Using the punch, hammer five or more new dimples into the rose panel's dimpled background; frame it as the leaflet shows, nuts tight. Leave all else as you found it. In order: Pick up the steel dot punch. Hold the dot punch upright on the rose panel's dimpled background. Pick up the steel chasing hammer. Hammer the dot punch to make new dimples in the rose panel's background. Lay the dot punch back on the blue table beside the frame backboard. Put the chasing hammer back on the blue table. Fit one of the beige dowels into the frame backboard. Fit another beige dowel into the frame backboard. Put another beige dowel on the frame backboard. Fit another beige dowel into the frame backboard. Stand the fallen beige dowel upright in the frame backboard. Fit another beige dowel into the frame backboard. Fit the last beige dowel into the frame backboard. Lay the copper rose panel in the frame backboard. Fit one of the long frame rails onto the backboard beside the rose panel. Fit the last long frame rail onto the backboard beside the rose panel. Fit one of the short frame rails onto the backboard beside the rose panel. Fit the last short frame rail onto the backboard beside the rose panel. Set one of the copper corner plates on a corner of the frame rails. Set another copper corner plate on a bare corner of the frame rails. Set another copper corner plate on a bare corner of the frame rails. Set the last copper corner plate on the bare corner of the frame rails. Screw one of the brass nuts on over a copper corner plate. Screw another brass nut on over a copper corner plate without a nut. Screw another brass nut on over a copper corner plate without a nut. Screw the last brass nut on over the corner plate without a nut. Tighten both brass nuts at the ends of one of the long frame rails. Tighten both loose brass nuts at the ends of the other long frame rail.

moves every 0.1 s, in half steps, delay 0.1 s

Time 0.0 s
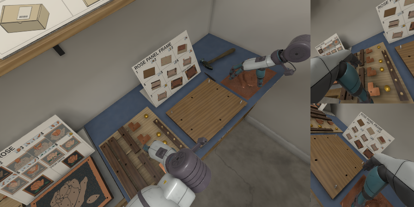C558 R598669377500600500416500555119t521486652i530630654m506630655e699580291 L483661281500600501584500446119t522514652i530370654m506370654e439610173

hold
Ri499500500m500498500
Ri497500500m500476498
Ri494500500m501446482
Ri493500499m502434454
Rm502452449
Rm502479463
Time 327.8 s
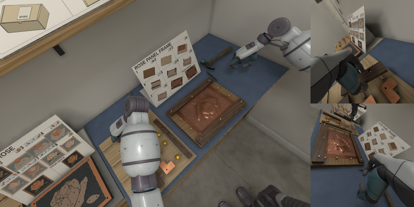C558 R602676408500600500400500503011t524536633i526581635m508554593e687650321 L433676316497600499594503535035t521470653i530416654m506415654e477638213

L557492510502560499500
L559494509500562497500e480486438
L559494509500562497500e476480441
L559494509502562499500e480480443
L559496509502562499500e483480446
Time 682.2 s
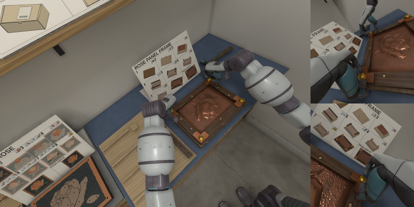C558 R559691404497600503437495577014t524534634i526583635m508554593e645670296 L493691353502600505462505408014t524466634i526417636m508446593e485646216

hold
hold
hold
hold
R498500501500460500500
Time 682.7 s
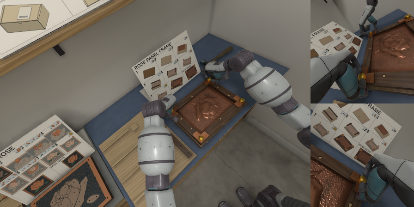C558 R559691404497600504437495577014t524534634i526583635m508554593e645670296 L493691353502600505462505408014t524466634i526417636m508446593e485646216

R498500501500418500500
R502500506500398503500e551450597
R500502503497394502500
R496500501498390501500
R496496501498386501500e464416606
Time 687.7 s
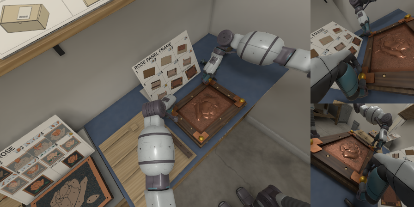C558 R558691404496600497431495428013t524534633i526581635m509554592e650627347 L492691353501600505462505408014t524466634i526417636m508446593e485645216

R502500499499530498500i500501500e537514493
R504498502499578498500t500503499i500500499m500500499
R506500501500596500500t500505498i500498498m500500496
R503498500501592502500t500506498i501495498
R502498499500586503500m500500496e583546451
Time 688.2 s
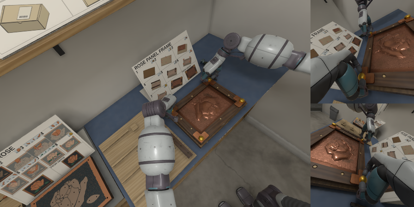C558 R559691404497600499402497479009t524537632i526578634m509554589e669635340 L493691353502600505462505408014t524466634i526417636m508446593e485646216

R502500499501584504500t501505499i501496499m500500496
R502502499502582503500m500500496
R502502499501580502500i500496499m500500496e531542455
R502502499501580502500m500500496
R500504497503582500500t501505499i500495499m500500496
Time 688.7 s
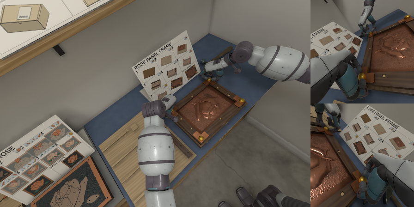C558 R559691404496600501415496552009t524537632i526579635m509554583e679646329 L493691353502600505462505408014t524466634i526417636m508446593e485646215

R502504499502586499500
R500504497502594499500m500501497
R503504498502602496500
R502504496502610496500
R500504497502614496500
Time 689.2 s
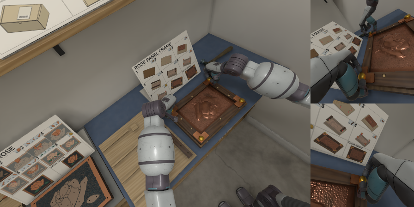C558 R560690404498600504488496599009t523538632i526578635m509555579e660661314 L493691353501600505462505408014t524466634i526417636m508446593e485646216

R499504496502616496500t503503499i501496498m500501500e352510467
R496506495501618494500t502502500i500498500m500500502
R495506496501616494500
R495504496500608493500t502502500i500499500m500499502e358456505
R495504496500570493500t500501500m500500499
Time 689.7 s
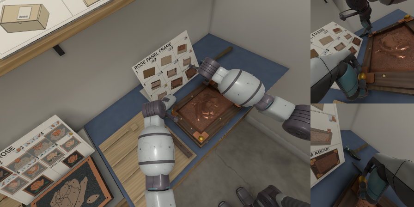C558 R560690403502600503580497560009t524537633i526578635m509555581e622657308 L493691353501600505462505408014t524466634i526417636m508446593e485646216

R499502498501522494500t499499500i500500499
R503502500500458497500
R503504500500408500500t500498500i500500499
R503502500500386500500t500498500i500501500e648536503
R501500502501384502500t500497500i500502500
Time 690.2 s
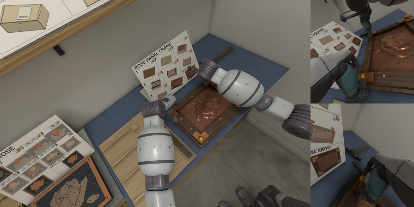C558 R560691403503600504547495588012t523535632i526580634m509555579e637662309 L493691353502600505462505408014t524466634i526417636m508446593e485646216

R500500503500384503500t500498500e654500524
R501502502500384503500t500499500m500500502
R500498503501388504500
R500498503499396506500
R501498502499430506500m500499503
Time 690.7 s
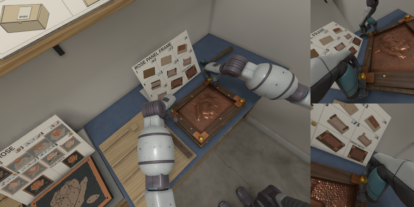C558 R559691404500600505448495585014t523533632i526581634m509555581e671656319 L493690353501600505462505408014t524466634i526417636m508446593e485646216

R502498503498470507500t501500501i500501501m500499506
Rm500500507
Rm500500507
Rm500500505
R500500500m500500504e492510489
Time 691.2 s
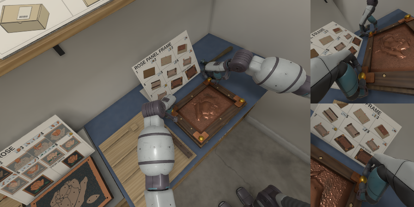C558 R559691404497600504437495578014t524533633i526582635m509554590e675653321 L493691353502600505462505408014t524466634i526417636m508446593e485646216

Re473526470
R500500500e459538458
R498498501502500499500e454538454
Re451536454
Re449532453
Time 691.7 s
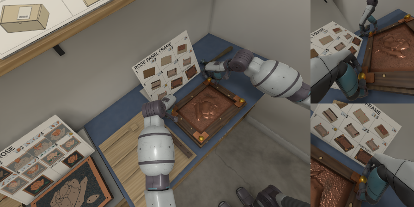C558 R559690405496600504437495577014t524533633i526582635m509554593e665662311 L493691353502600505462505408014t524466634i526417636m508446593e485646216

Re446530453
Re443526453
R500500500502502499500e441522454
R500500500e440518455
Re439516458
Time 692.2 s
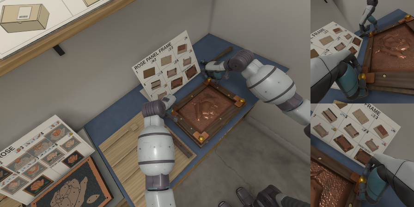C558 R559691404496600504437495578015t524533633i526582635m509554593e649669299 L493691353502600505462505408014t524466634i526417636m508446593e485645216

R500502500e458508473
Re486502491
hold
hold
hold
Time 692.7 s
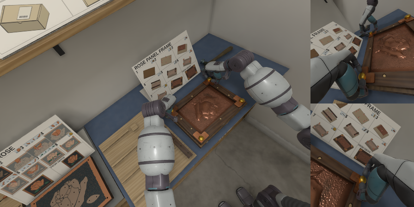C558 R560691404497600504437495578015t524533633i526582635m509554593e644670295 L493691353502600505462505408014t524466634i526417636m508446593e485645216

R498498501500458500500
R497500502500416500500e557466582
R502500506500398500500
R500502503498394501500e523438602
R498496504497390502500
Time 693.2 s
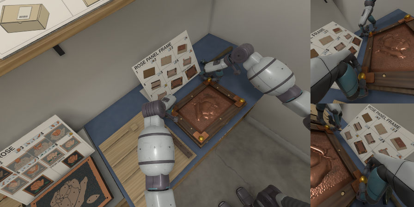C558 R559691404496600502402496519015t524533633i526582635m509554593e654660314 L493691353501600505462505408014t524466634i526417636m508446593e485646216

R494496499496386501500
R497498500497386500500e438406602
R497498500498386501500
R497496500496412501500t500504500i500497501
R498494501497458500500t500501500i500496501
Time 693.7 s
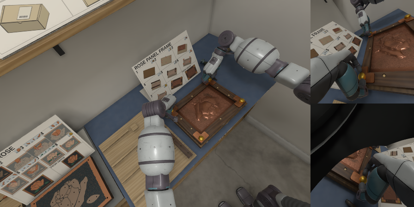C558 R558691404496600497430495429014t524534633i526582635m509554593e640637338 L493691353501600505462505408014t524466634i526417636m508446593e485645216

R500498500499518498500i500495500
R503500500499576498500t500500499i500500499
R506500501500608500500t500504498i500499498m500500497
R506498501501614502500t501507498i501497498m500499496e569596405
R504496502501612502500
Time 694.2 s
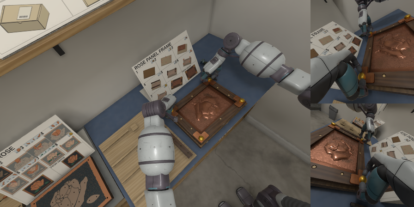C558 R559691404497600499401497484009t524537632i526579634m509554590e652652324 L493691353502600505462505408014t524466634i526417636m508446593e485646216

R503498500501610502500i501495498m500500496e524576398
R503502498501608502500t501504499m500500496
R502504496503604500500t501502500i500498500m500500496e468560395
R503504498503602500500m500500496
R500504497504602499500t502502499i500497499
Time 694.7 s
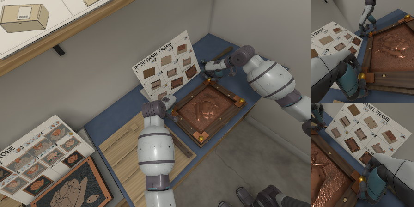C558 R560690404496600502433496574008t523537633i527578634m509554584e647668299 L493691353502600505462505408014t524466634i526417636m508446593e485645216

R500504497503600498500t502502500i500498500m500501498
R499504496502596496500e413508445
R499504496502590496500m500500501e441494484
R500504497502588496500e461486514
R500504497500590497500e462474536
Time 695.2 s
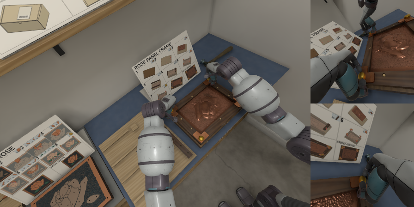C558 R560690404499600504513496599008t524538633i526578635m509554583e628669289 L492691353502600505462505408014t524466634i526417636m508446593e485646216

R498504497499594496500i500497499m500500501e463464562
R495502496499600496500m500500501e452448577
R498506497499606496500e441436583
R498502497499582496500t500501500i500499500e451442565
R499500498498542497500t500499500i500500501m500500499
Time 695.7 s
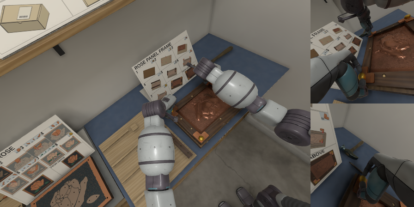C558 R560690403504600504584495554009t524537633i526579634m509554584e617657306 L493691353501600505462505408014t524466634i526417636m508446593e485645216

R503500500499482498500i500501500
R504502502500424500500t500499500i500501500e596538496
R504502502500392500500t500499500i500501500
R502498503500384500500t500498500i500502500e652532508
R501500502500384503500t500498500
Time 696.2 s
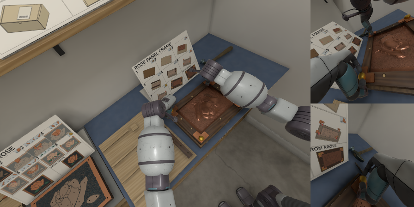C558 R560690404503600505535494594012t524535633i526581635m509554583e640663307 L493690353501600505462505408014t524466634i526417636m508446593e485645216

R501502502498384504500e650494529
R500498503499386506500m500500504
R500496503499390506500
R501500502498398504500m500500506
R500498503498406504500m500500505
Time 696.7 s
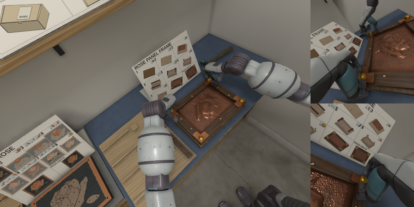C558 R560691404500600505438496578014t524534633i526582635m509554588e672655319 L493691353502600505462505408014t524466634i526417636m508446593e485646215

R498498504498412507500
R498500504496416505500
R498498504498418504500m500500502
R498496504497418502500
R498498501497416502500
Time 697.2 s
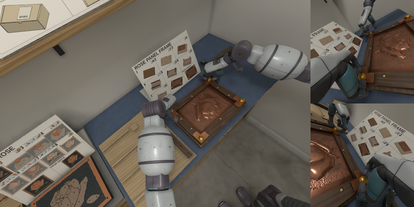C558 R559691404496600502401496511014t524534633i526582635m509554592e676641335 L493691353501600505462505408014t524466634i526417636m508446593e485645216

R497498502497414502500
R496500501498408501500
R496498501499402498500
R496496498499408498500t500502500i500498500
R496494498497440500500t500505500i500496500
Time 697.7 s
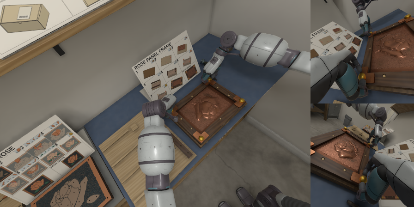C558 R558691404496600497426495433013t524534633i526582635m509554593e652628346 L493691353501600505462505408014t524466634i526417636m508446593e485645216

R499498498499486498500i500496500
R503500500499542498500t500500499i500501500e553520491
R503500500499582498500t500502499i500500499m500500498
R504500499500594500500t501504498i501497498m500499496
R503498500501592502500t501505498i501495498
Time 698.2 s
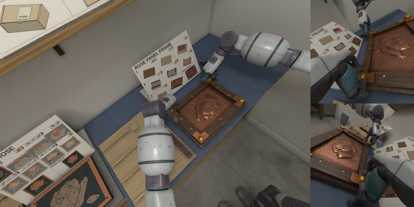C558 R559691404497600498406496466010t524536633i526580634m509554591e665633342 L493691353502600505462505408014t524466634i526417636m508446593e485646216

R500496500500588503500t501505499i501495499m500500496e578546451
R502498499500584503500m500500496
R502502499501580502500t501505499i500496499m500500496
R502504499503580500500m500500496e527544453
R502504499503580500500t502503499i500498500m500500496
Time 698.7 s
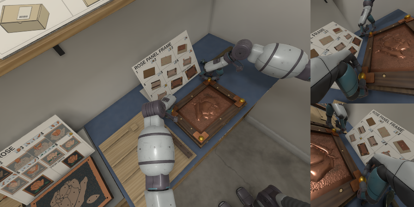C558 R559690405496600501409496542008t523537632i526578634m509554584e679644331 L493691353502600505462505408014t524466634i526417636m508446593e485645215

R500504497503582500500
R500504497503588500500t502503499i501496498m500501498
R500504497502596499500t501502500i500497499
R502506499502604499500
R500504497502610496500m500500502
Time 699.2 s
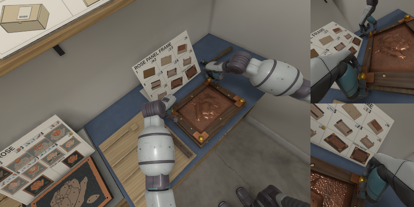C558 R560691404497600503471496596009t523537632i526578634m509555581e665659316 L493691353502600505462505408014t524466634i526417636m508446593e485646216

R499502496502616496500e362528457
R496504495502618496500
R498504497501616494500i500498500m500500501
R495502496500616493500t502502500i500499500m500500501e344464497
R495502496500602493500t502502500
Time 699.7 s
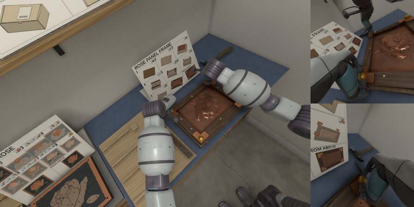C558 R560690403501600503570497571009t523537633i526578634m509554584e627660308 L493691353501600505462505408014t524466634i526417636m508446593e485646216

R496500498501562494500t500501500i500500499m500500499
R499502498501508494500t499499500i500500499m500500499
R503502500500446497500i500500499
R504502502502402499500t500498500i500501500e625540498
R504500502501386502500t500498500
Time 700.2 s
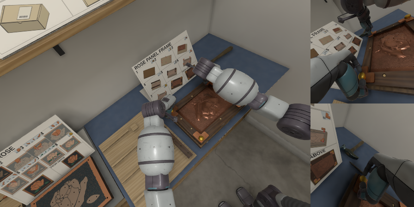C558 R560691403504600504561495579011t523536633i526580634m509554583e631660308 L493691353502600505462505408014t524466634i526417636m508446593e485646216

R502498503501384502500t500498500i500501501e653516517
R500502503500384503500i500501500
R500502503500384503500t501499500i500502500m500500505
R500496503499388506500i500501500e628460550
R500496503499400506500
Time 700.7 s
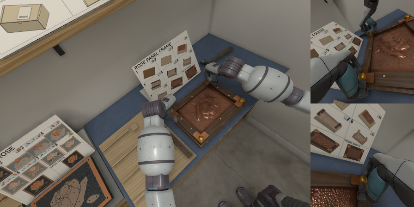C558 R560691404501600505460495592014t523534633i526582634m509554587e667658317 L493690353502600505462505408014t524466634i526417636m508446593e485646216

R502496503499440506500m500500504
R501498502498478507500m500500504
R499502498498496504500t500500501i499501501m500500504
hold
hold
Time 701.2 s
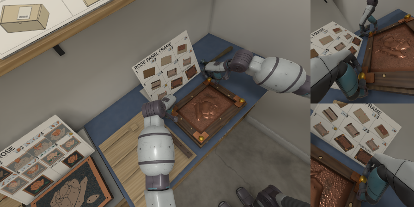C558 R560691404497600505437495578015t524533633i526583635m509554592e675653321 L493691353502600505462505408014t524466634i526417636m508446593e485646216

hold
R500500500e484514482
R498500501e467532465
Re455538456
Re453538453
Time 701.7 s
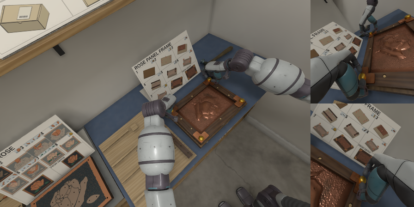C558 R560691404497600504437495578015t524534634i526583635m509554592e669659315 L493691353502600505462505408014t524466634i526417636m508446593e485646216

Re450534455
R501500502e447532455
Re446530453
Re443524455
R500498500e440520455
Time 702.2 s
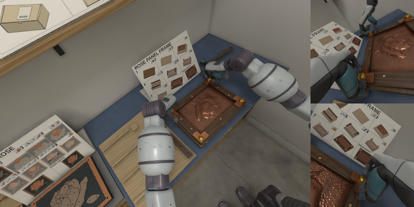C558 R560691405496600504437495578015t524534634i526583635m509554592e655667303 L493690353501600505462505408014t524466634i526417636m508446593e485645216

Re438518456
Re442514461
hold
R500500500
hold
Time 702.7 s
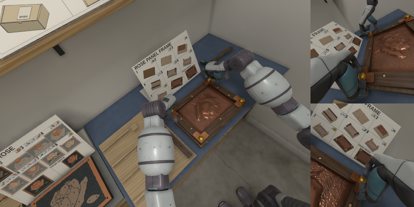C558 R559691404497600504437495578015t524534634i526583635m509554592e644670295 L493691353502600505462505408014t524466634i526417636m508446593e485646216

hold
hold
R497500500500458500500
R496500501500418500500e554466577
R502500506500400500500
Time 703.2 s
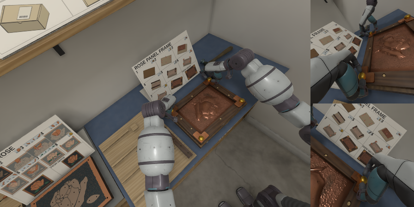C558 R559691404497600504417495556015t524534634i526583635m509554592e650666303 L492691353502600505462505408014t524466634i526417636m508446593e485646215

R498502504498392501500e521438603
R497500502497388502500
R494496499497386502500
R496496501497386500500
R498496501497386500500i500499500
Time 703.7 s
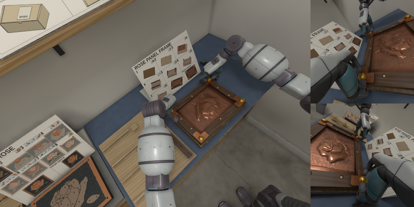C558 R558691404497600499410497457015t524533634i526583635m509554592e648646331 L493691353501600505462505408014t524466634i526417636m508446593e485646216

R497496500496414501500i501496500
R498496501497458500500i501495500
R502498499499518498500i500498500
R503496500499576498500t501504499i500499499e556572444
R506500501500608500500t501506498i500497498m500500497
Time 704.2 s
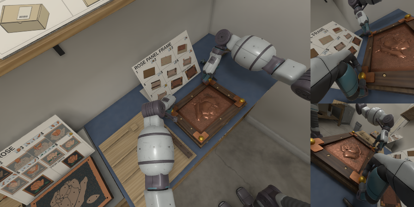C558 R558691404497600497416496445013t524534634i526579635m509554592e644642334 L492691353502600505462505408014t524466634i526417636m508446593e485646216

R507500502501616502500t501508498i501495498m500499496
R503498500501616502500e550588396
R503500500501614502500m500500496
R503502498502610503500i501495498m500500496e494570393
R503504498504604502500t502503499i500497499m500500496
